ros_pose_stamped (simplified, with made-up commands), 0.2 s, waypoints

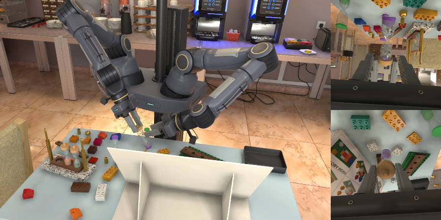R 409 136 173, -6 49 -87, -99 -12 0, 32. L 402 193 171, 10 -86 -50, 99 12 0, 46. Base. Camera 1158 632 742, -78 -39 -48, -46 89 3
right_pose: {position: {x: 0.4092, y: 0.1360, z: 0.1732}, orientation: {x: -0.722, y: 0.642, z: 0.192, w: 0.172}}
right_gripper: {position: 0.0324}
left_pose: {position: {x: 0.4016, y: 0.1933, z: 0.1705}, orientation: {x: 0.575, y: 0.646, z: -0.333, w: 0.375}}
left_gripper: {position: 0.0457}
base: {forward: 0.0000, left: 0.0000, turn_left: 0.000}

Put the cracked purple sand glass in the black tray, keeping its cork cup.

right_pose: {position: {x: 0.4097, y: 0.1357, z: 0.1736}, orientation: {x: -0.723, y: 0.642, z: 0.191, w: 0.170}}
right_gripper: {position: 0.0002}
left_pose: {position: {x: 0.4024, y: 0.1932, z: 0.1700}, orientation: {x: 0.577, y: 0.648, z: -0.331, w: 0.371}}
base: {forward: 0.0000, left: -0.0005, turn_left: 0.000}
